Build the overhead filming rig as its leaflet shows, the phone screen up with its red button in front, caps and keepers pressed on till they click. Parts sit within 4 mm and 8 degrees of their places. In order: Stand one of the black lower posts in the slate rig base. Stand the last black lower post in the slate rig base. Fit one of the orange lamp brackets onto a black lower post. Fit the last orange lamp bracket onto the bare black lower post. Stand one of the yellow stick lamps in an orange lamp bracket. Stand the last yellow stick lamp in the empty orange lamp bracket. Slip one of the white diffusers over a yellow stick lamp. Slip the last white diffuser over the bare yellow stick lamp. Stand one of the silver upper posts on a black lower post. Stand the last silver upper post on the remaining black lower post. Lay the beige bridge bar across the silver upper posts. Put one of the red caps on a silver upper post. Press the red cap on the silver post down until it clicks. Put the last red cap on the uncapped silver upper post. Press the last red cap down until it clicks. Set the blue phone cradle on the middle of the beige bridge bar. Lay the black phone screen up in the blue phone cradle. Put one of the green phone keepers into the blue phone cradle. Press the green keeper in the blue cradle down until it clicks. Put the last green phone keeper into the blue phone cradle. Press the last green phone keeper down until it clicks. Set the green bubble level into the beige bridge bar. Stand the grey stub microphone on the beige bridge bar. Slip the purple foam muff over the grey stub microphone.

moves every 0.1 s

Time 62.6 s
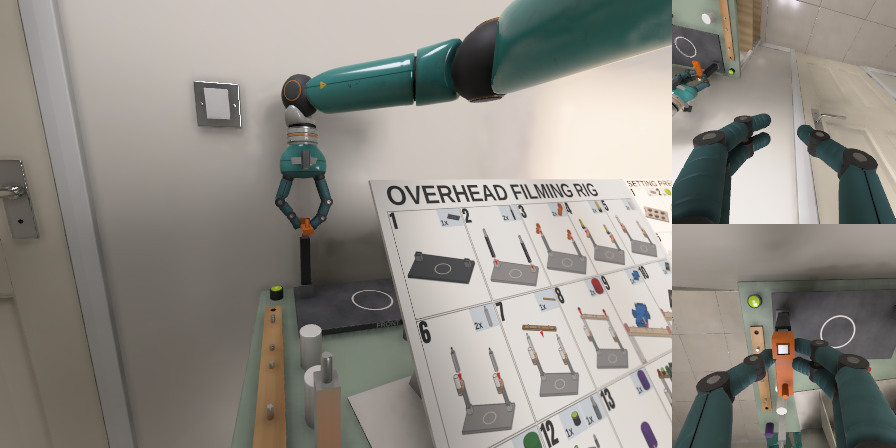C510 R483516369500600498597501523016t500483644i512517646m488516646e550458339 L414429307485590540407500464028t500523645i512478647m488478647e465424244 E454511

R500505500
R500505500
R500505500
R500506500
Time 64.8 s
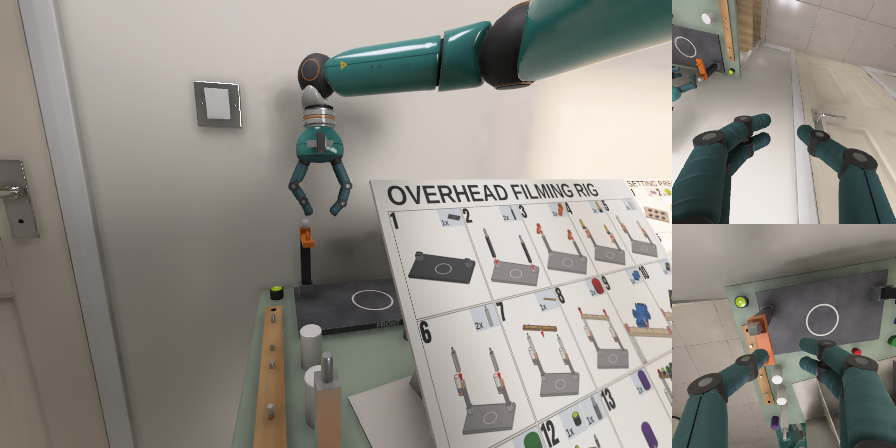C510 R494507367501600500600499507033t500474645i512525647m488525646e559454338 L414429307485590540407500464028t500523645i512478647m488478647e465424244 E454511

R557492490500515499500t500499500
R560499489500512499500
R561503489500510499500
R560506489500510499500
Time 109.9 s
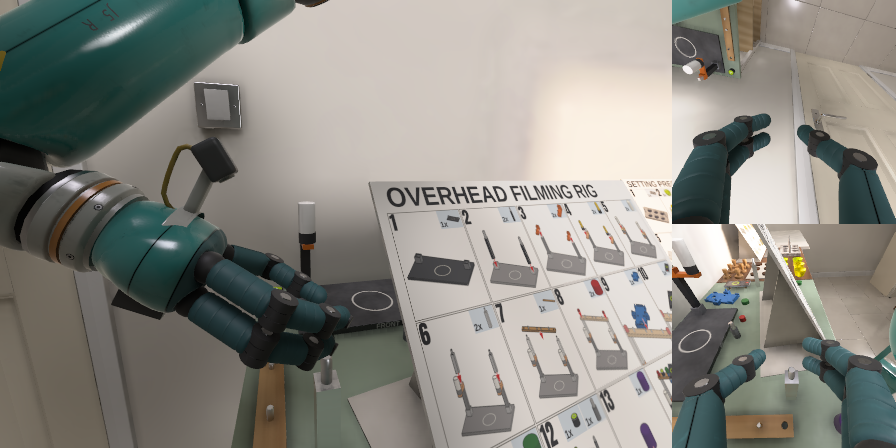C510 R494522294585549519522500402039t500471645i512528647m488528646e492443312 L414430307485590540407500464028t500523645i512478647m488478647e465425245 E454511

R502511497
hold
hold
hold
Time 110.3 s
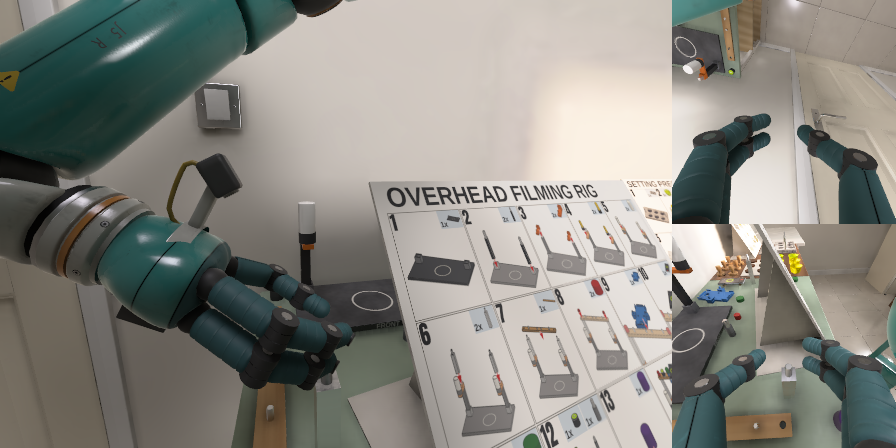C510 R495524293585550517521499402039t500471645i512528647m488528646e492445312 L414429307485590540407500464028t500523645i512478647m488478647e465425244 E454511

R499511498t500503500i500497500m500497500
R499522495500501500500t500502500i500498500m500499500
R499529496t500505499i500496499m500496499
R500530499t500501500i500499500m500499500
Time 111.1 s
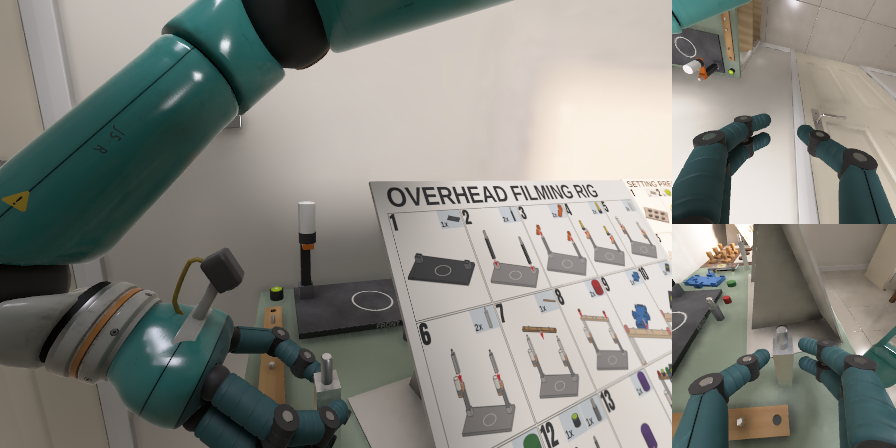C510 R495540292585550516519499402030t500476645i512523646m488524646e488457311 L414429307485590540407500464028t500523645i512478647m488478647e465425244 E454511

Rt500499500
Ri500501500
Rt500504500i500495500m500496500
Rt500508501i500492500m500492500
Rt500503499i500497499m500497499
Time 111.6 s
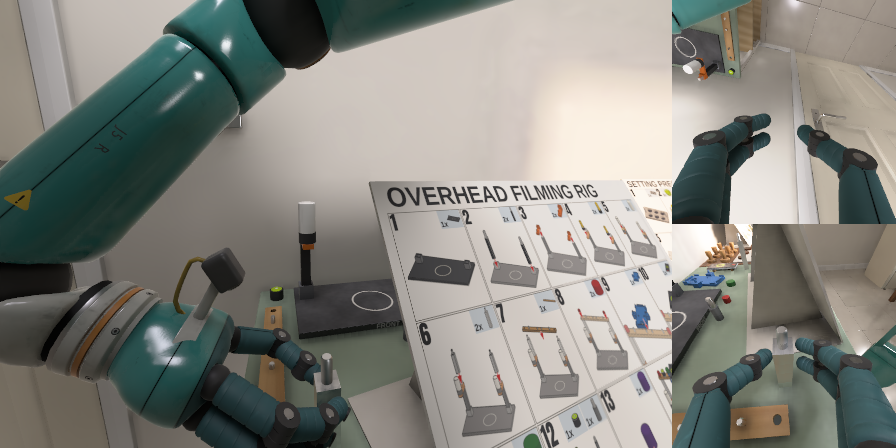C510 R494540292585550516519499402022t500480646i512519647m488520647e488457311 L414430307485590540407500464028t500523645i512478647m488478647e465425244 E454511

Rt500502500i500497500m500497500
Rt500505500i500495500m500495500
Rt500504500i500496500m500496500
Rt500502500i500496500m500495500
Rt500503499i500497499m500498499
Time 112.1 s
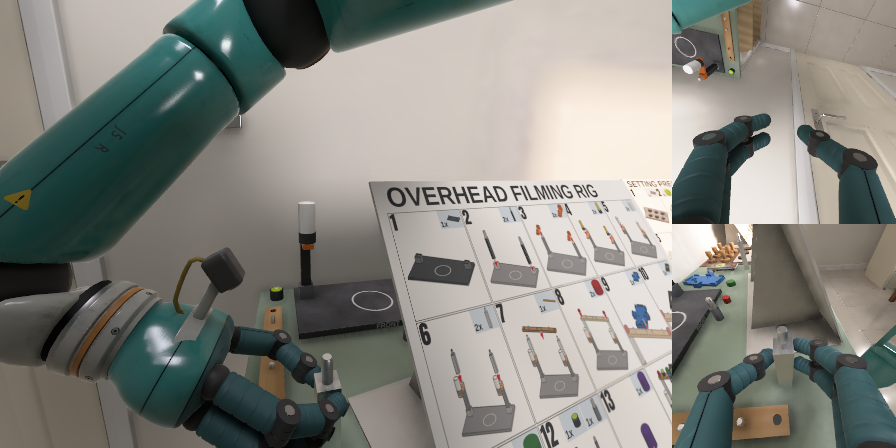C510 R494540292585550516519499402017t500482646i512516647m488517647e488457311 L414430307485590540407500464028t500523645i512478647m488478647e465425244 E454511

Rt500508497i500494498m500495498
Rt500511496i500492497m500493497
R500498501500499500500
R499489502500498500500t500511496i500491497m500492497
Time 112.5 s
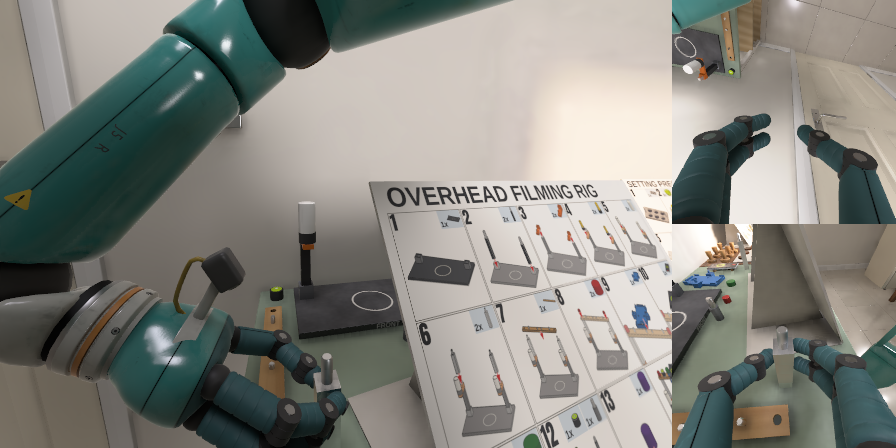C510 R495540292585550516519499402016t500483645i512516647m488516646e488457311 L414430307485590540407500464028t500523645i512478647m488478647e465425244 E454511

R498478505499495500500
R495469514497487501500
R491464523496478501500
R488461532497470502500
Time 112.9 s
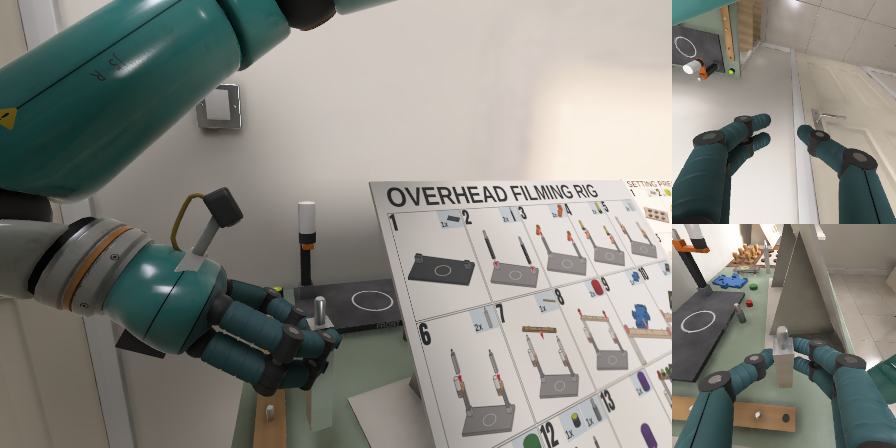C510 R492528298580552530537496407015t500483645i512516647m488516646e491447311 L414429307485590540407500464028t500523645i512478647m488478647e465425244 E454511

R486460540497465502500
R484461545499464502500
R483465547500465501500
R481468548501468501500e529470506
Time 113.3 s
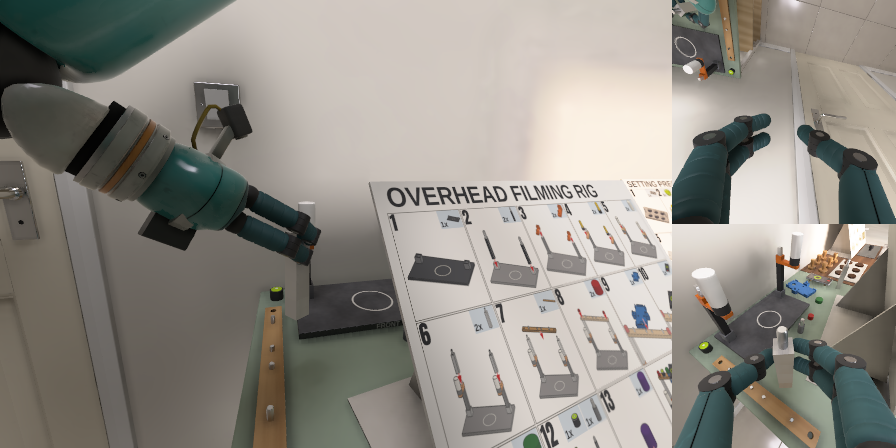C510 R485511318553556564579496439015t500483645i512516647m488516646e501431313 L414430307485590540407500464028t500523645i512478647m488478647e465425244 E454511

R479469549501472501500e532473507
R478469550501475501500e537477510
R479469551501476502500e541482512
R485471552501477503500e548485514
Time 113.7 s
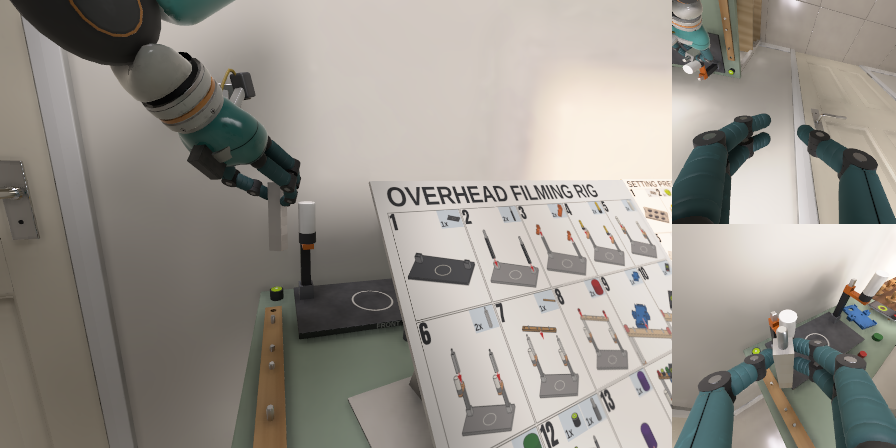C510 R475498340523555580596499473015t500483645i512516647m488516646e516420317 L414429307485590540407500464028t500523645i512478647m488478647e465425245 E454511

R491471552501477505500e559495520
R502476549503477506500e569506524
R512484545504478505500e573519524
R519492536505482502500e566521517
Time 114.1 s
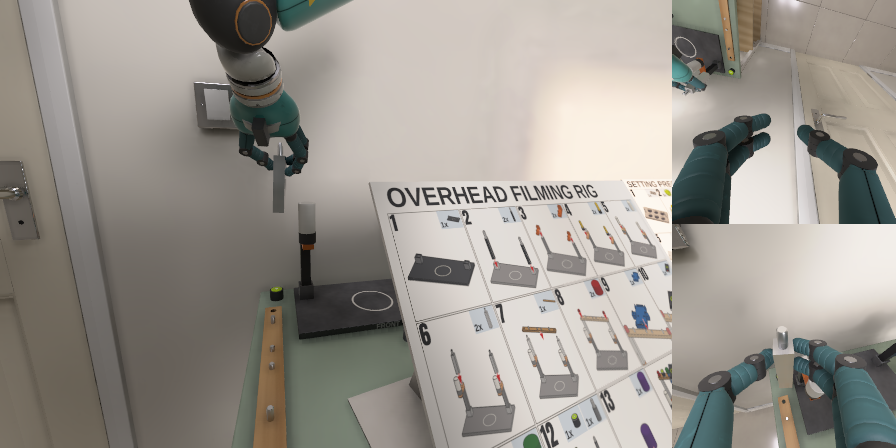C510 R474487361492553585600506506015t500483645i512516647m488516646e544422326 L414430307485590540407500464028t500523645i512478647m488478647e465425244 E454511

R522501527505486498500e553520510
R518508517504491496500e535521508
R513511510503495496500e520514505
R507508504
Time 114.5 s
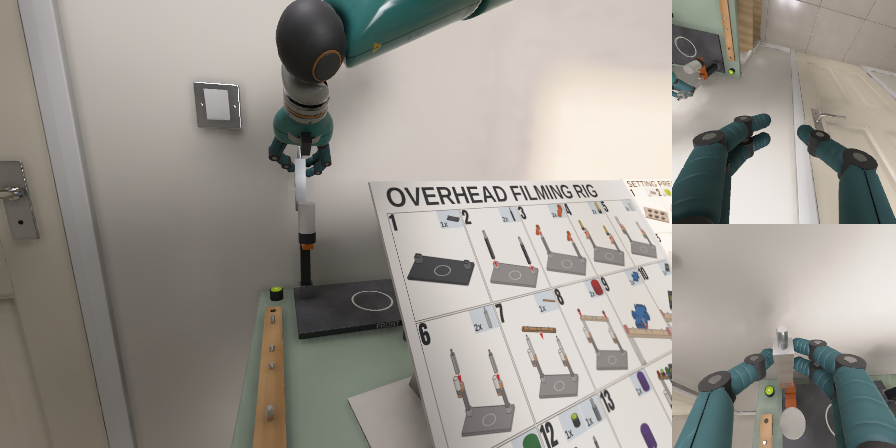C510 R482489370481548586598501521015t500483645i512516647m488516646e560430330 L414429307485590540407500464028t500523645i512478647m488478647e465425244 E454511

R502503501
R500500500500500500500
hold
hold
R500502500500501500500
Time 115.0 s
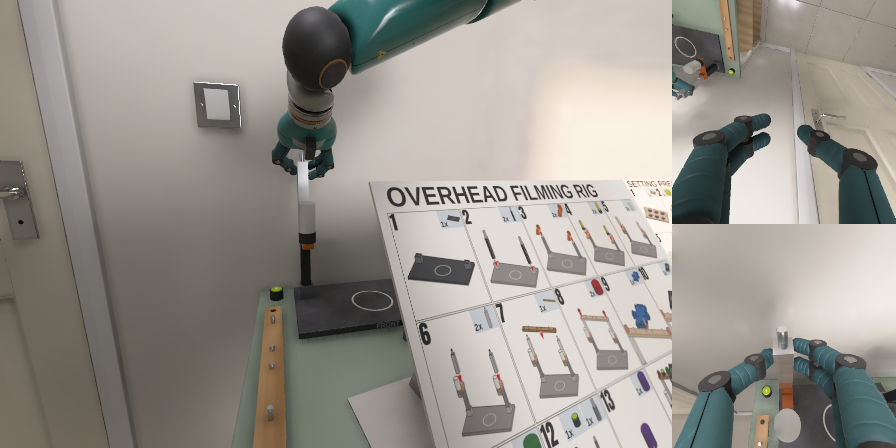C510 R482490370481548586598500522015t500483645i512516647m488516646e561430330 L414429307485590540407500464028t500523645i512478647m488478647e465425244 E454511

R501503500501502500500
R501504500501502500500
R500504500
R500504500500501500500
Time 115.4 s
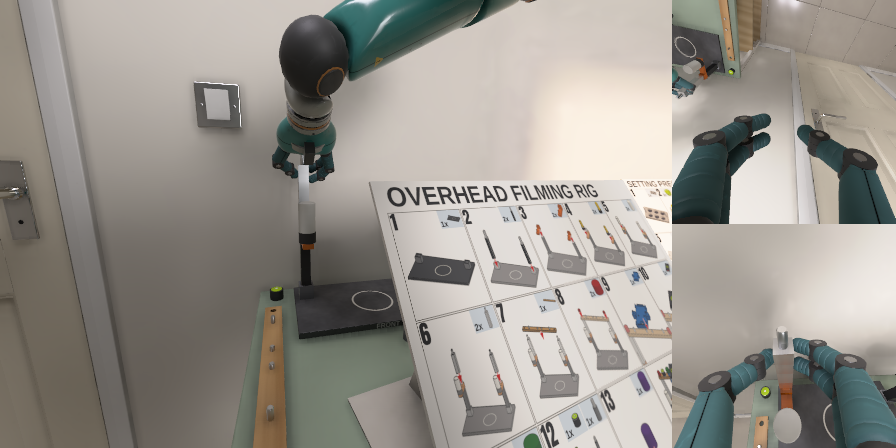C510 R483491370483547586598500520015t500483645i512516647m488516646e559431330 L414429307485590540407500464028t500523645i512478647m488478647e465425244 E454511

R500504500
R500505500
R500505500
R500505500
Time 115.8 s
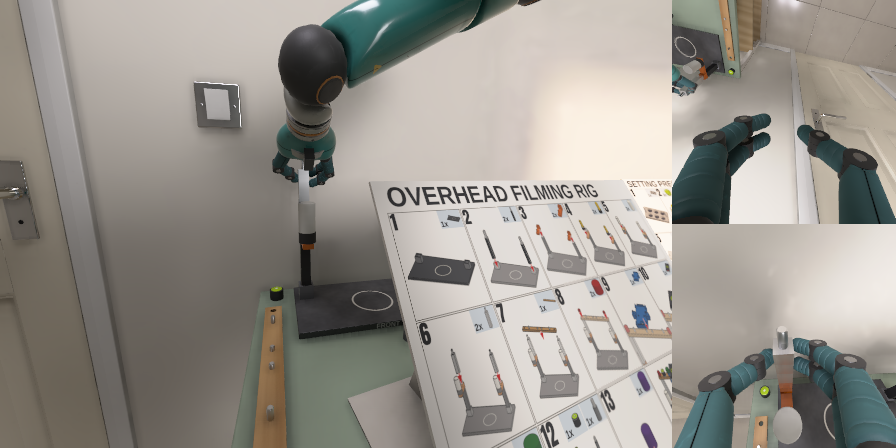C510 R483494370483547587598500519015t500483645i512516647m488516646e558431331 L414429307485590540407500464028t500523645i512478647m488478647e465425244 E454511

R500505500
R500505500
R500505500
R500505500
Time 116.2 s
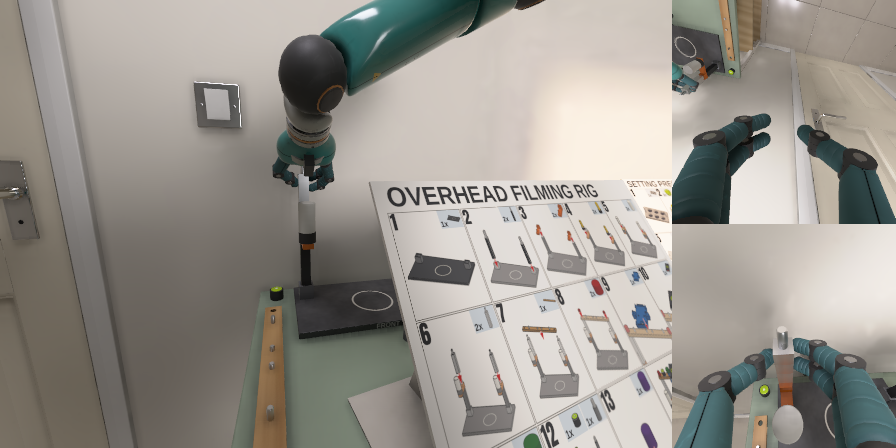C510 R483496370483547587598500519015t500483645i512516647m488516646e557432331 L414429307485590540407500464028t500523645i512478647m488478647e465425244 E454511

R500505500
R500505500
R500505500
hold
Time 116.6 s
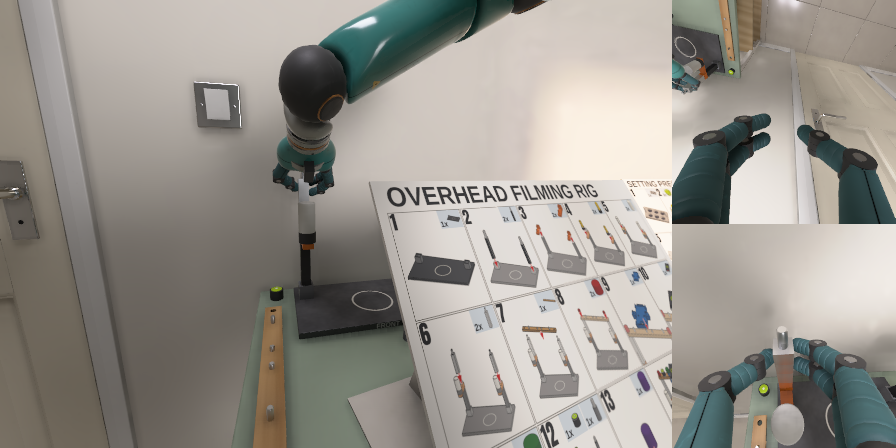C510 R483498370483547587598500519015t500483645i512516647m488516646e556433332 L414429307485590540407500464028t500523645i512478647m488478647e465425244 E454511

R500501500
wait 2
Rt500508497i500493498m500495499
Rt500503499i500498499m500498499
Rt500499500i500501500m500501500
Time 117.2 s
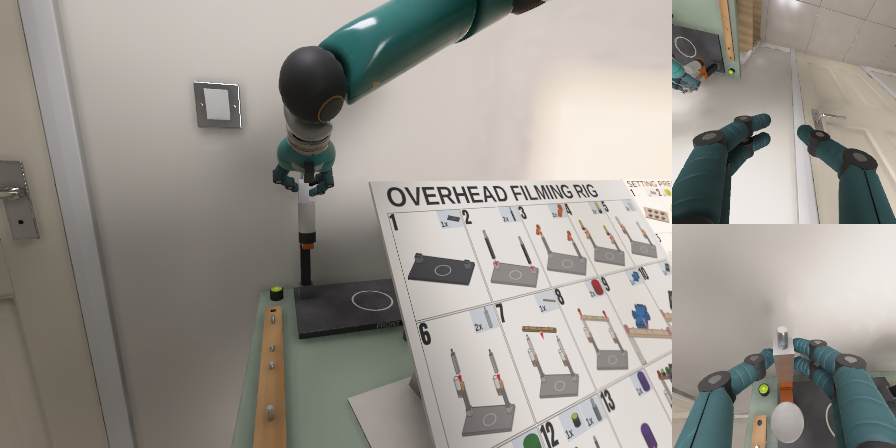C510 R483498370483547587598500519016t500483645i512516647m488516647e556433332 L414429307485590540407500464028t500523645i512478647m488478647e465425244 E454511

Rt500498500i500502500m500502500
R500499500t500497500i500503500m500503500
Rt500496500i500504500m500504500
Rt500494500i500506500m500506500
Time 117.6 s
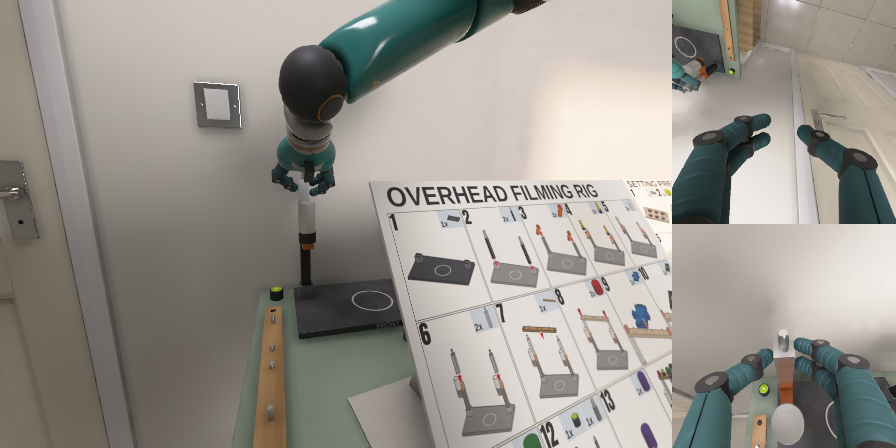C510 R483498370483547587598500519023t500480646i512519647m488519647e556433332 L414429307485590540407500464028t500523645i512478647m488478647e465425244 E454511

hold
hold
hold
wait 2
R500497500
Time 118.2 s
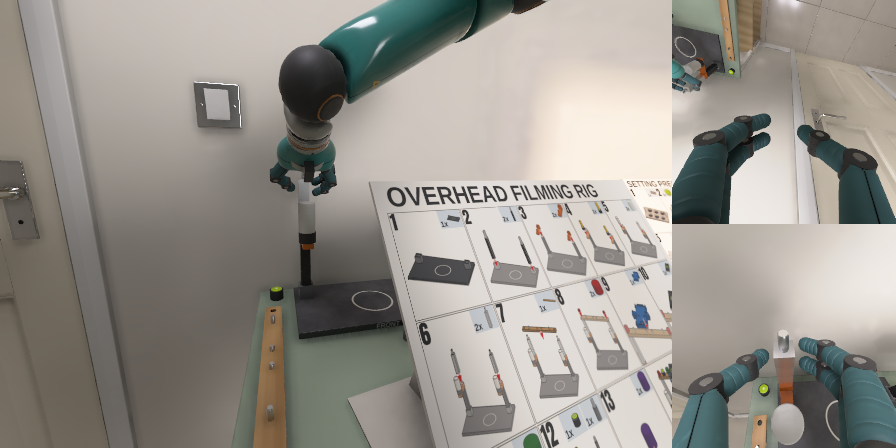C510 R483498370483547587598500519032t500475646i512524647m488524647e556433332 L414429307485590540407500464028t500523645i512478647m488478647e465425244 E454511

R500487500
R500475500
R501465500e513487492
R504462501500503500500e512487492
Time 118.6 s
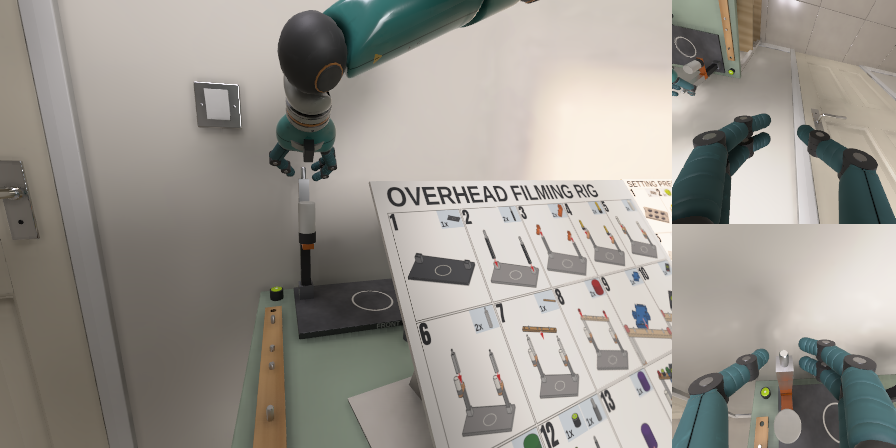C510 R483488370483547586598500519032t500475646i512524647m488524647e560430330 L414429307485590540407500464028t500523645i512478647m488478647e465425244 E454511

R518468505498512501500e510490493
R534477509495522501500e509494495
R548487512495528501500e511496496
R555496513497530501500
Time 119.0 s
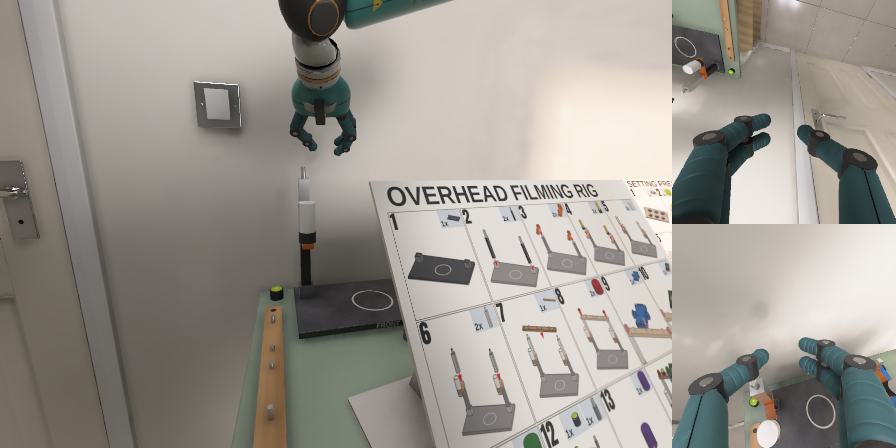C510 R497478373506552585600502492032t500475646i512524647m488524647e565427327 L414429307485590540407500464028t500523645i512478647m488478647e465425244 E454511

R558505514499529501500
R559514515500528500500
R558517518499527500500
R556518520497528501500e510509501
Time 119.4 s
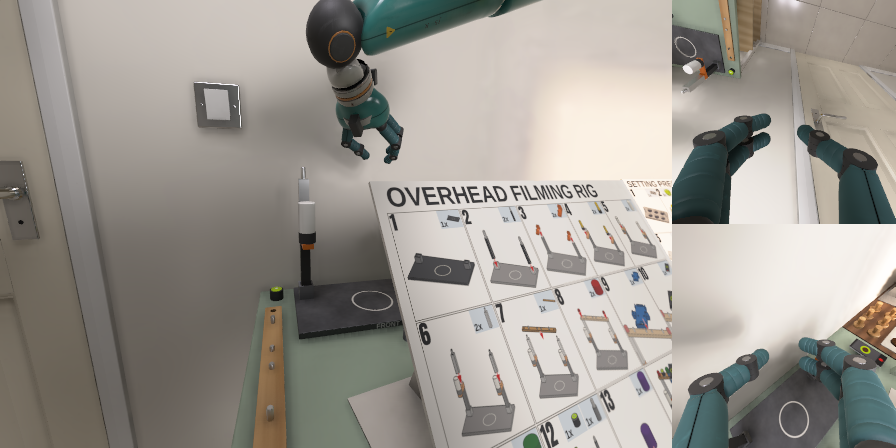C510 R523483380539554574588502452032t500475646i512524647m488524647e571432328 L414430307485590540407500464028t500523645i512478647m488478647e465425244 E454511

R556519519496529501500e506507501
R556519517495530501500
R556522513496530502500
R556523508499529502500
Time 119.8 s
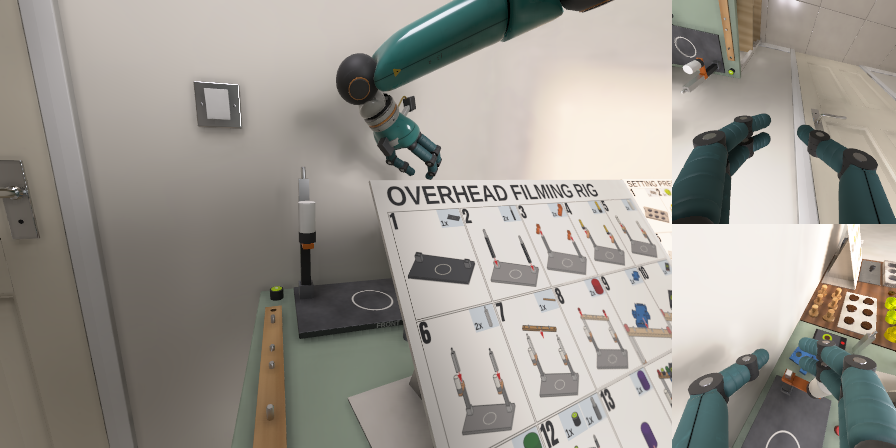C510 R547491386565560547558500419032t500475646i512524647m488524647e574435329 L414429307485590540407500464028t500523645i512478647m488478647e465424244 E454511

R557525502501529501500
R557526496502529502500
R556526492502530502500
R555526488502531502500
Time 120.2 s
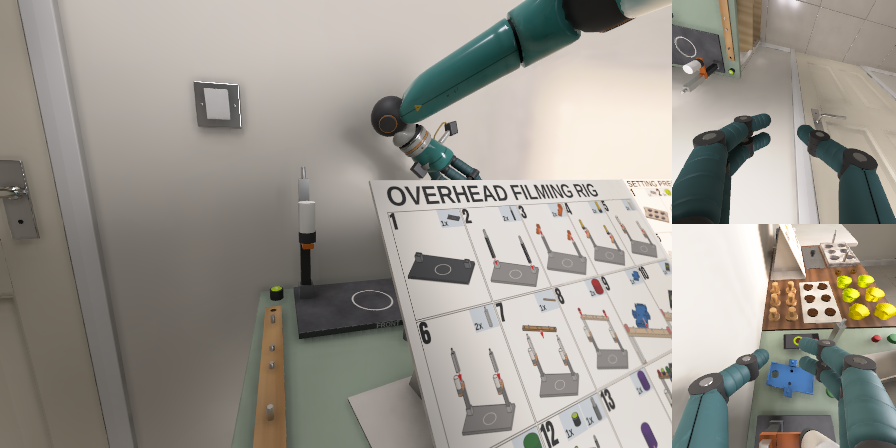C510 R572503385577562515518502402032t500475646i512524647m488524647e579441329 L414429307485590540407500464028t500523645i512478647m488478647e465424244 E454511

R553525483502534503500
R550523479501535503500
R547520477500536502500
R542518475499536502500
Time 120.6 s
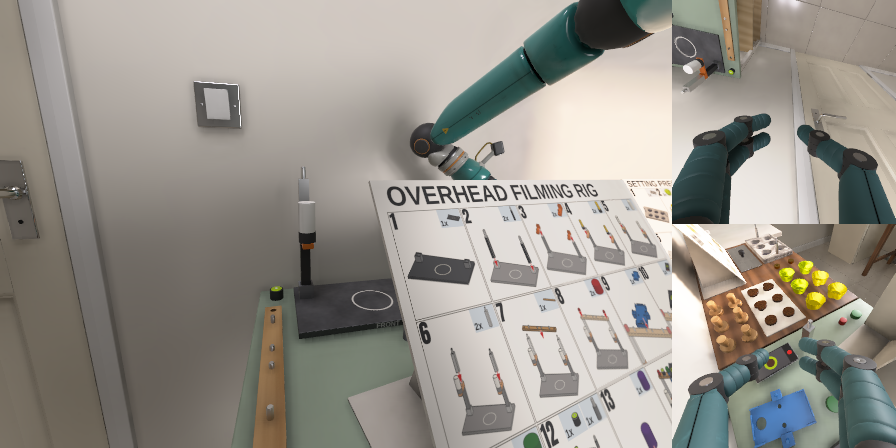C510 R594513375572565476466503406032t500475646i512524647m488524647e583446329 L414429307485590540407500464028t500523645i512478647m488478647e465424244 E454511

R538516473499536502500
R534514473499534501500
R529512475499531501500e507514501
R524511478499527500500e506515501
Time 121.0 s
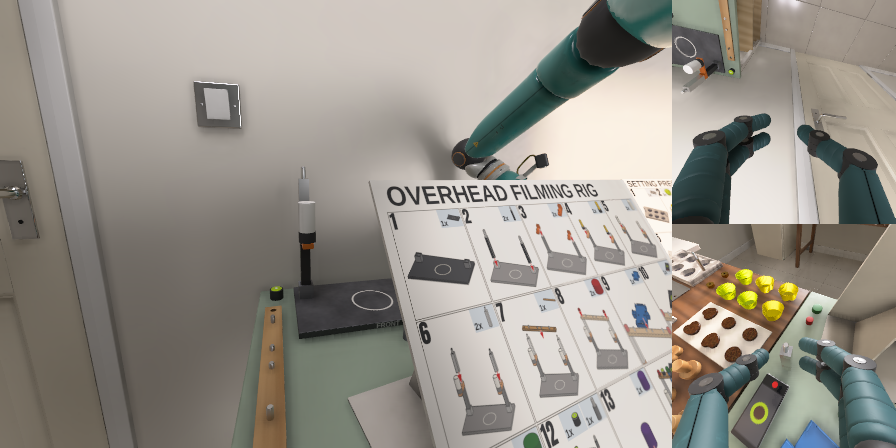C510 R608519363550565443424500435032t500475646i512524647m488524647e585451329 L414429307485590540407500464028t500523645i512478647m488478647e465425244 E454511

R518511482499520500500
R511511488499513500500
R506506494500507500500
hold
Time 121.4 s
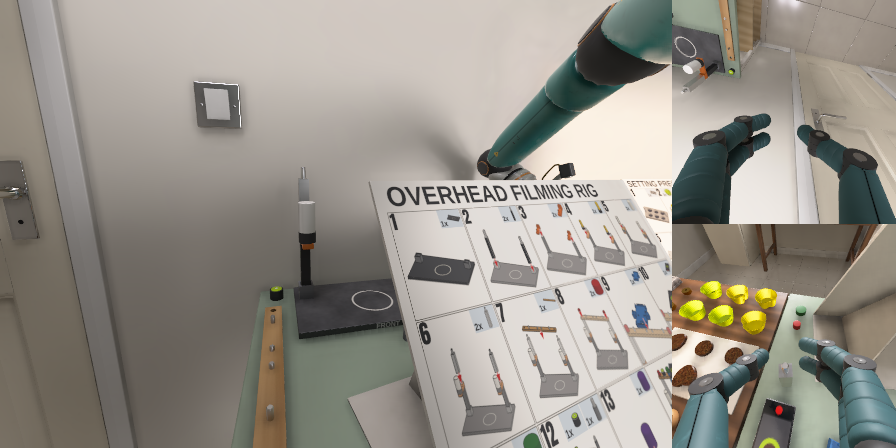C510 R613524358536564432412499453032t500475646i512524647m488524647e586455329 L414429307485590540407500464028t500523645i512478647m488478647e465425244 E454511

hold
hold
R499511502
R498523504499500500500
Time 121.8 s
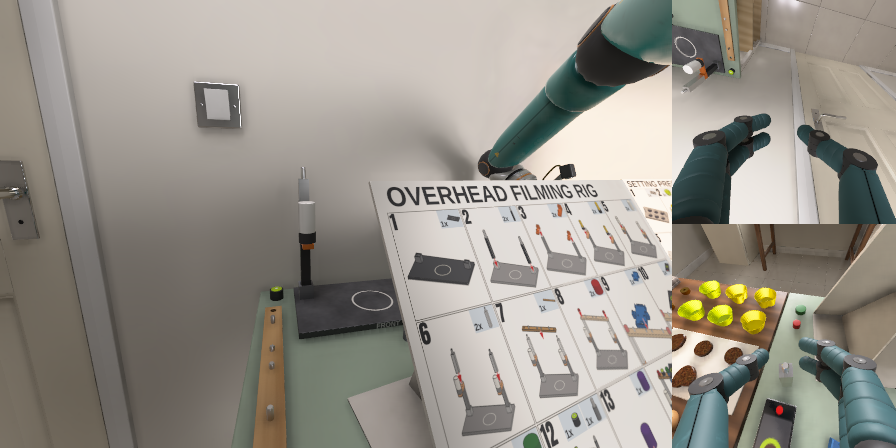C510 R613525358535565432412499453032t500475646i512524647m488524647e586456330 L414429307485590540407500464028t500523645i512478647m488478647e465425245 E454511

R498530503
R499530501
R500525500
R500519500501501500500
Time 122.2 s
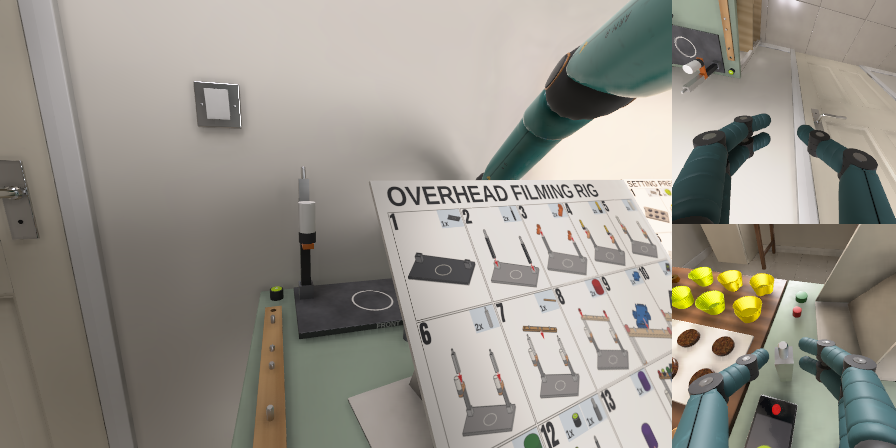C510 R613537359535564432412499453032t500475646i512524647m488524647e580466333 L414429307485590540407500464028t500523645i512478647m488478647e465425244 E454511

R500510500
R500503500500500500500
hold
hold
R500500501
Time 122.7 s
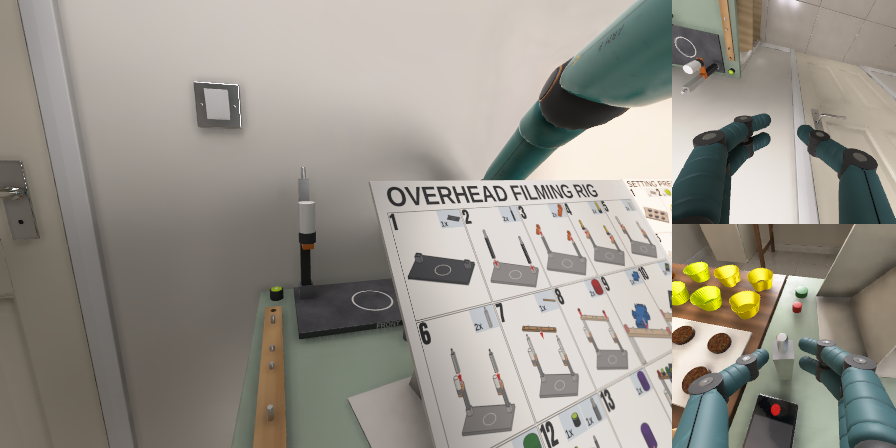C510 R612540359535564432411499454032t500475646i512524647m488524647e580468334 L414429307485590540407500464028t500523645i512478647m488478647e465424244 E454511

R500500501501499500500
hold
R500500500
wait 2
Rt500509500i500494500m500491500
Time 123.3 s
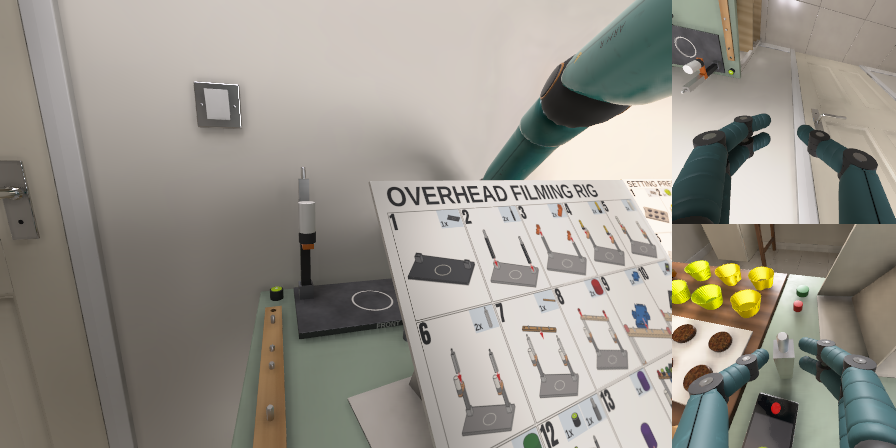C510 R612540359536565432412500453032t500475646i512524647m488524647e580467333 L414429307485590540407500464028t500523645i512478647m488478647e465424244 E454511

Rt500511500m500489500
Rt500505500i500494500m500495500
Rt500504500i500494500m500495500
Rt500503499i500498499m500497499
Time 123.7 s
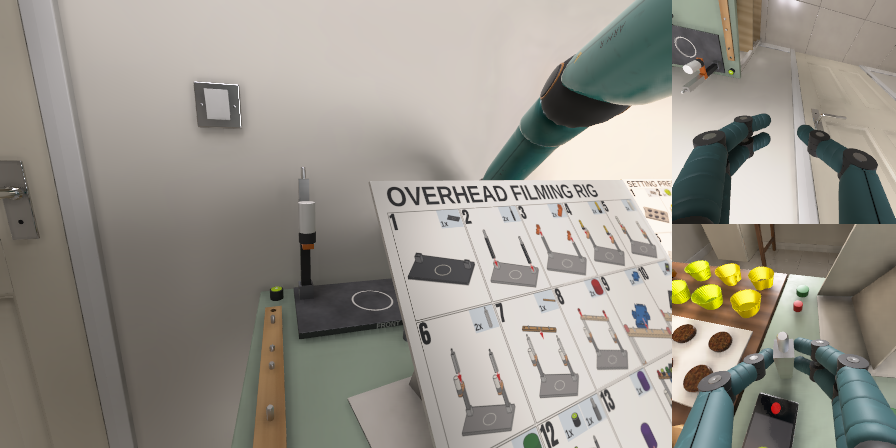C510 R612540359536565432412500453018t500482646i512517647m488517647e580467334 L414429307485590540407500464028t500523645i512478647m488478647e465425244 E454511

Rt500507497i500496498m500494498
Rt500511496i500494497m500492497
Rt500512495i500492497m500491496
R500494501500498500500
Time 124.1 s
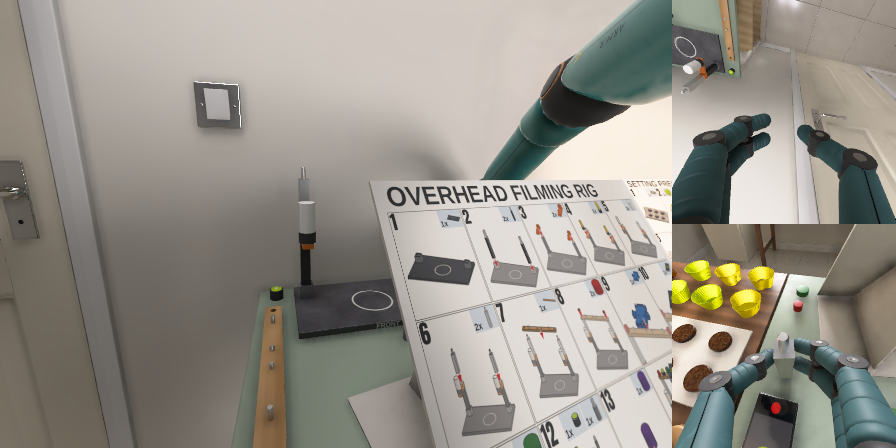C510 R612540359536565432412500453015t500484645i512517646m488516647e580467333 L414429307485590540407500464028t500523645i512478647m488478647e465424244 E454511

R499483502499495499500t500511496m500491497
R495474505500486499500
R490471510502473500500
R485470516505466502500
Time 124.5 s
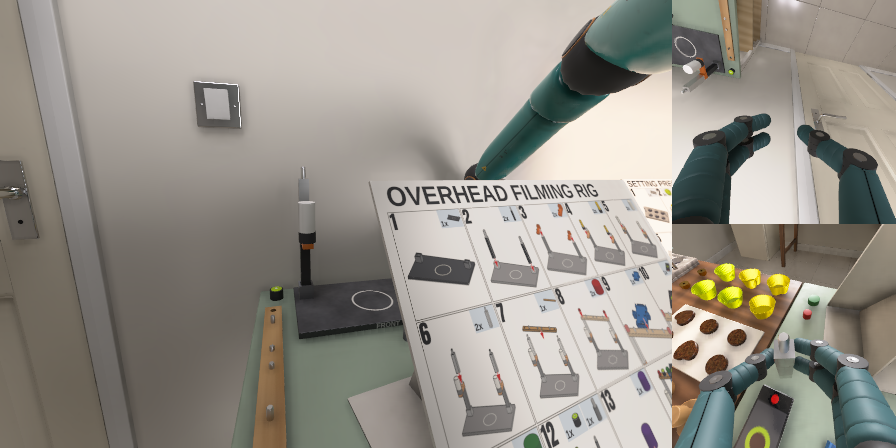C510 R611530361550565443424501435015t500484645i512517646m488516647e585455330 L414429307485590540407500464028t500523645i512478647m488478647e465424244 E454511

R480470521510465505500
R475469525514466507500
R470466530516468507500
R465464533511469503500
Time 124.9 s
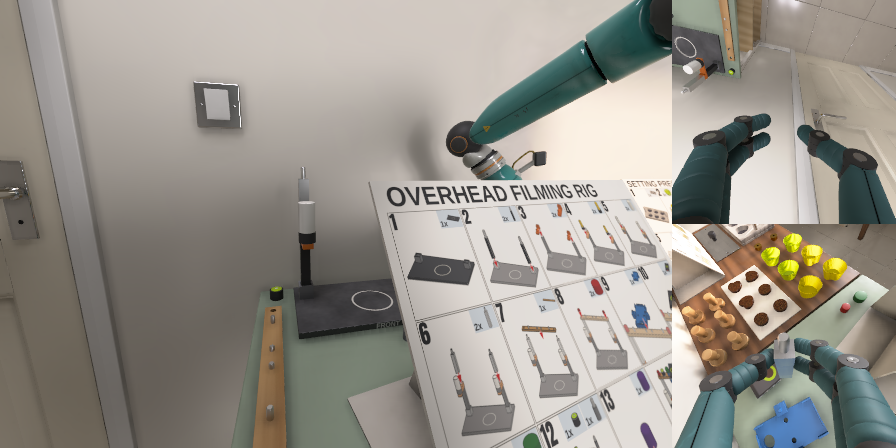C510 R601517373563577487465513407015t500484645i512517646m488516647e598447319 L414429307485590540407500464028t500523645i512478647m488478647e465425245 E454511

R461464534501470496500
R457467531494470492500
R453469528491471493500
R450471520494475498500
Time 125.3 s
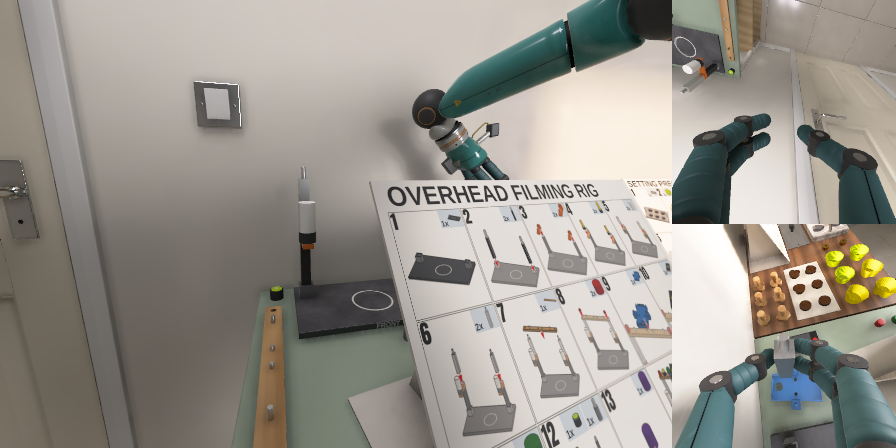C510 R583502387568573513510509401015t500484645i512517646m488516647e592445324 L414430307485590540407500464028t500523645i512478647m488478647e465424244 E454511

R447473512500480505500
R448478505504486509500
R451483501506492510500
R457487497504498505500e480492508
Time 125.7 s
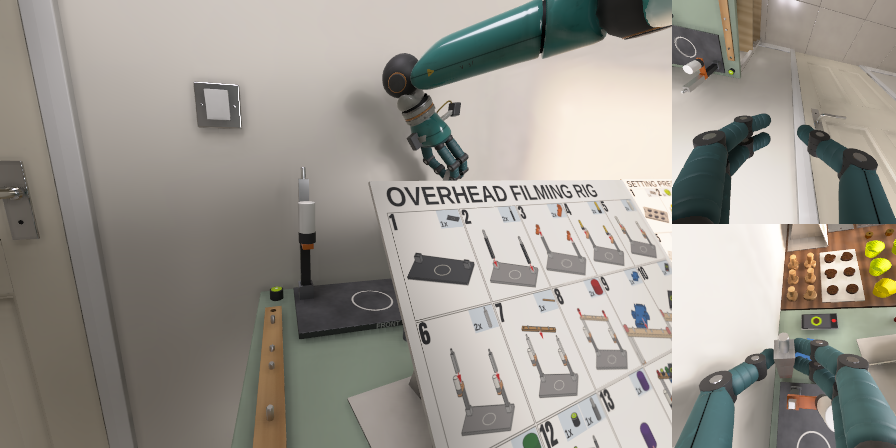C510 R560492391555578530530515406015t500484645i512517646m488516647e586443326 L414429307484590540407500464028t500523645i512478647m488478647e465425244 E454511

R463490494500503497500
R471494493496507488500
R481502493492509481500
R490504495493508483500e458500511
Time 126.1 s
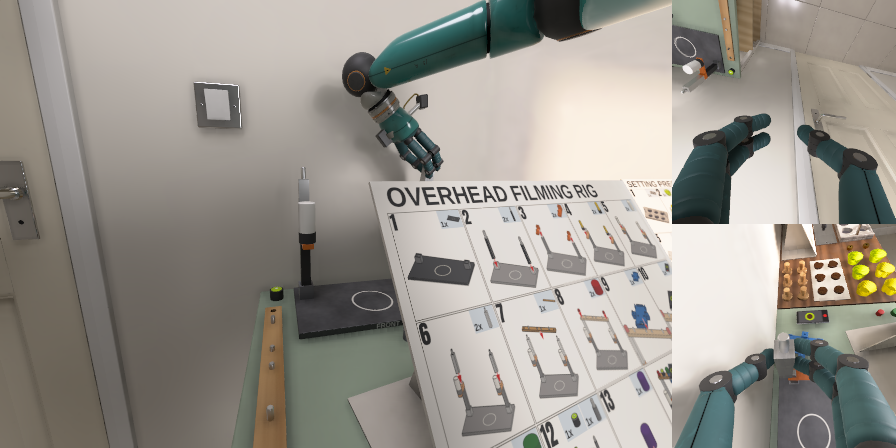C510 R548489387568570521524506403015t500484645i512517646m488516647e569441333 L414430307485590540407500464028t500523645i512478647m488478647e465425245 E454511

hold
hold
R501500499500500500500
hold
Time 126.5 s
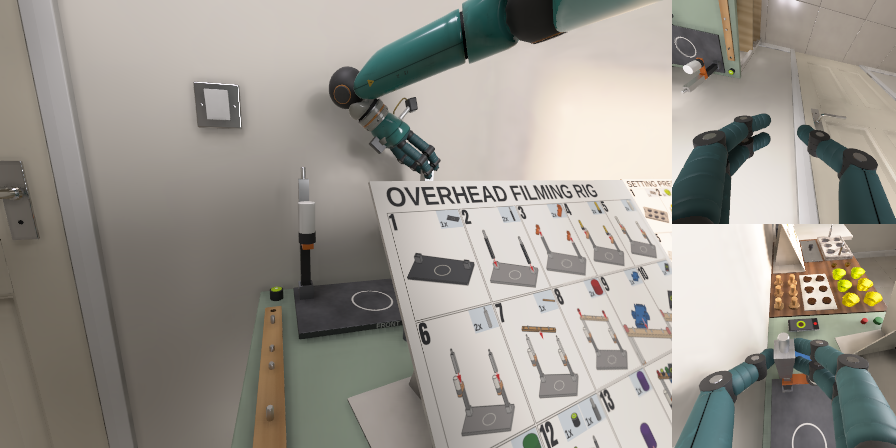C510 R547490387574565517521502402015t500484645i512517646m488516647e564441334 L414429307484590540407500464028t500523645i512478647m488478647e465425245 E454511

hold
R499501499
R500502498e500498499
R500504497e499497499
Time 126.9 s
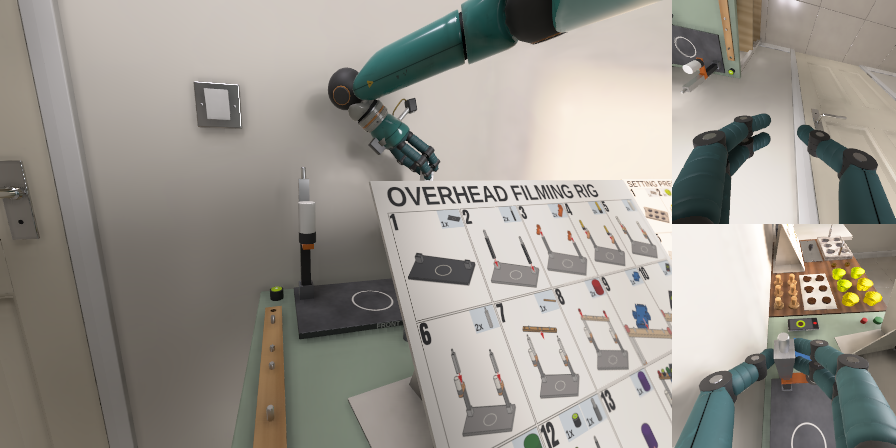C510 R547490386574565517521502402015t500484645i512517646m488516647e564441333 L414429307485590540407500464028t500523645i512478647m488478647e465425244 E454511

R499505498501499500500e500497499
R499506499e500500500
R500505500
R500506500
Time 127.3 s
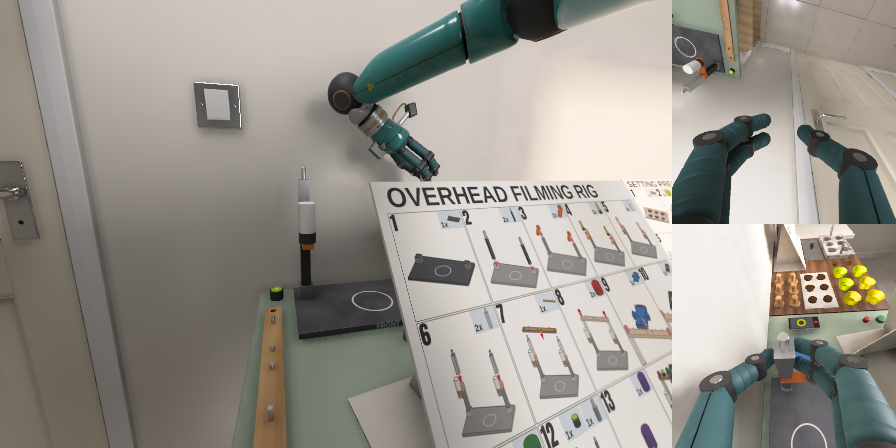C510 R547493386574565518522503402015t500484645i512517646m488516647e564440333 L414430307485590540407500464028t500523645i512478647m488478647e465425245 E454511

R500505500
R500505500
R500505500
R500505500
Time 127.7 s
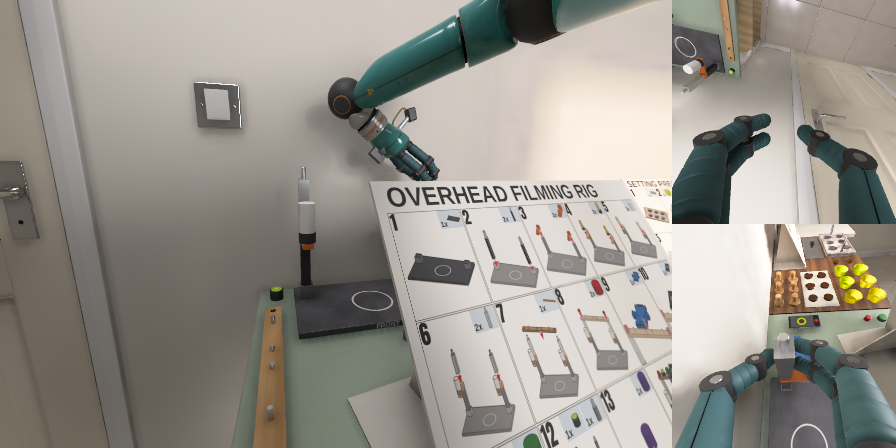C510 R547495386574565518522503402015t500484645i512517646m488516647e564441334 L414429307485590540407500464028t500523645i512478647m488478647e465425244 E454511

R500505500
R500505500
R500505500
R500505500
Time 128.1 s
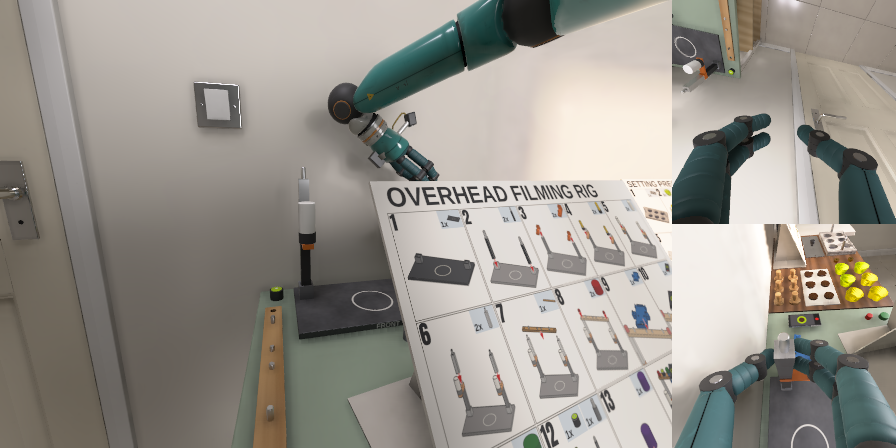C510 R547497386574565518522503402015t500484645i512517646m488516647e563442334 L414429307485590540407500464028t500523645i512478647m488478647e465425244 E454511

R500505500
Ri500493498m500490496
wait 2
Rt500507498i500495499m500493498
Rt500502499i500498499m500498499
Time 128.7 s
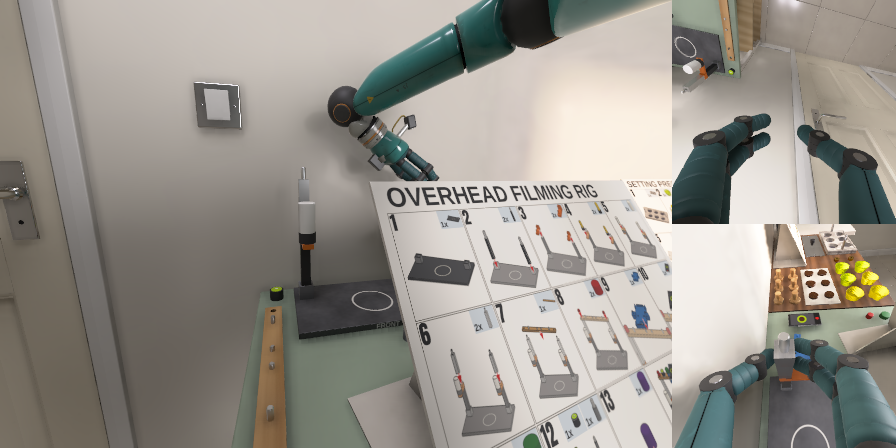C510 R547498386574565518522503402016t500484645i512517647m488516647e563442334 L414430307485590540407500464028t500523645i512478647m488478647e465425245 E454511

R500500501t500499500i500501500m500501500
Rt500498500i500502500m500502500
Rt500497500i500504500m500503500
Rt500495500i500505500m500504500
